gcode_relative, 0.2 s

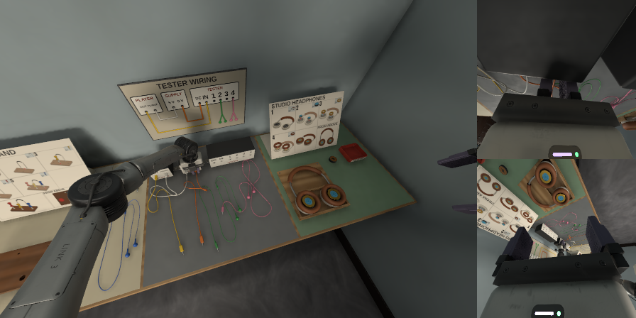R 386 -481 421, 23 16 -96, -96 20 -19, 94. L 653 216 51, -2 -1 -100, 26 -96 0, 15. Base. Head 0 54. Camera 231 0 735, 58 0 -81, 0 -100 0

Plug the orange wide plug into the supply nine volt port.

T2 G91 G1 X1.8 Y0.7 Z0.0 A0.0 B0.0 C0.0 S0.0
